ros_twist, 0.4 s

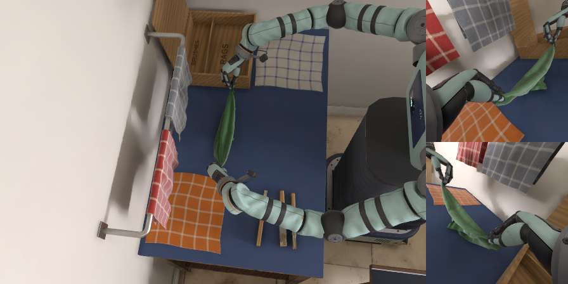R 658 -166 113, -1 46 -89, 89 42 20, 0, tips 14 35 105, 19 42 106, 3 38 105. L 662 151 116, -1 -46 -89, -89 42 -21, 0, tips 12 -37 105, 18 -43 106, 2 -39 106. Base. Camera 519 560 1364, 13 -37 -92, -99 -12 -9

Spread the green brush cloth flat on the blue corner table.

right_twist: {linear: {x: -0.095, y: -0.013, z: -0.077}, angular: {x: 0.00, y: 0.00, z: 0.00}}
right_gripper: {position: 0.000}
right_thumb: {thumb_x: 0.000, thumb_y: 0.000, thumb_z: 0.000}
right_index: {index_x: 0.000, index_y: 0.000, index_z: 0.000}
right_middle: {middle_x: 0.000, middle_y: 0.000, middle_z: 0.000}
left_twist: {linear: {x: -0.093, y: 0.001, z: -0.078}, angular: {x: 0.00, y: 0.00, z: 0.00}}
left_gripper: {position: 0.000}
left_thumb: {thumb_x: 0.000, thumb_y: 0.000, thumb_z: 0.000}
left_index: {index_x: 0.000, index_y: 0.000, index_z: 0.000}
left_middle: {middle_x: 0.000, middle_y: 0.000, middle_z: 0.000}
cmd_vel: {linear: {x: 0.000, y: 0.000}, angular: {z: 0.000}}
